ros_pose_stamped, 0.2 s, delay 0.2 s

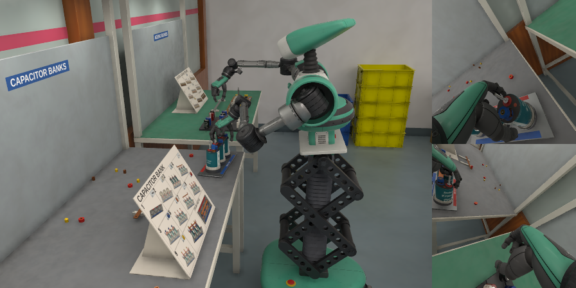R 524 -497 223, 1 0 -100, 76 65 1, 16, tips 15 25 124, 15 69 125, 6 44 74, -10 40 66, -21 39 59. L 447 -139 108, -1 -1 -100, -99 -15 1, 74, tips 15 -2 124, 24 -91 125, 7 -91 125, -10 -40 66, -22 -39 59. Base. Camera 134 1675 784, 18 -92 -36, -98 -18 -3
right_pose: {position: {x: 0.5240, y: -0.4970, z: 0.2233}, orientation: {x: 0.420, y: 0.908, z: 0.002, w: 0.007}}
right_gripper: {position: 0.0162}
right_thumb: {thumb_x: 0.0153, thumb_y: 0.0252, thumb_z: 0.1241}
right_index: {index_x: 0.0152, index_y: 0.0691, index_z: 0.1252}
right_middle: {middle_x: 0.0063, middle_y: 0.0437, middle_z: 0.0742}
right_ring: {ring_x: -0.0097, ring_y: 0.0401, ring_z: 0.0660}
right_little: {little_x: -0.0212, little_y: 0.0393, little_z: 0.0591}
left_pose: {position: {x: 0.4467, y: -0.1395, z: 0.1084}, orientation: {x: 0.759, y: -0.651, z: 0.000, w: 0.007}}
left_gripper: {position: 0.0736}
left_thumb: {thumb_x: 0.0154, thumb_y: -0.0025, thumb_z: 0.1244}
left_index: {index_x: 0.0240, index_y: -0.0912, index_z: 0.1254}
left_middle: {middle_x: 0.0065, middle_y: -0.0910, middle_z: 0.1251}
left_ring: {ring_x: -0.0097, ring_y: -0.0402, ring_z: 0.0660}
left_little: {little_x: -0.0215, little_y: -0.0392, little_z: 0.0594}
base: {forward: 0.0000, left: 0.0000, turn_left: 0.000}

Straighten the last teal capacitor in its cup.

right_pose: {position: {x: 0.5239, y: -0.4971, z: 0.2233}, orientation: {x: 0.420, y: 0.908, z: 0.002, w: 0.007}}
right_gripper: {position: 0.0163}
right_thumb: {thumb_x: 0.0151, thumb_y: 0.0250, thumb_z: 0.1241}
right_index: {index_x: 0.0150, index_y: 0.0689, index_z: 0.1252}
right_middle: {middle_x: 0.0061, middle_y: 0.0439, middle_z: 0.0737}
right_ring: {ring_x: -0.0098, ring_y: 0.0401, ring_z: 0.0655}
right_little: {little_x: -0.0210, little_y: 0.0393, little_z: 0.0592}
left_pose: {position: {x: 0.4457, y: -0.1424, z: 0.1617}, orientation: {x: 0.759, y: -0.651, z: 0.001, w: 0.007}}
left_gripper: {position: 0.0814}
left_thumb: {thumb_x: 0.0154, thumb_y: 0.0010, thumb_z: 0.1244}
left_index: {index_x: 0.0240, index_y: -0.0947, index_z: 0.1254}
left_middle: {middle_x: 0.0065, middle_y: -0.0944, middle_z: 0.1251}
left_ring: {ring_x: -0.0098, ring_y: -0.0403, ring_z: 0.0654}
left_little: {little_x: -0.0213, little_y: -0.0393, little_z: 0.0596}
base: {forward: 0.0001, left: -0.0002, turn_left: 0.000}
